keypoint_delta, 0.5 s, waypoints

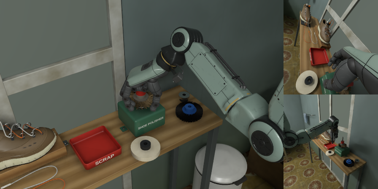R -11 660 800, 0 100 0, -98 0 18, 48, tips 19 22 149, 30 89 150, 8 90 150, -13 48 80. Camera 827, -1 61 79, 100 2 0

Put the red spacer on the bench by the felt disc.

R490421578489500466512501535t500500500i500500500m500500500r500500500
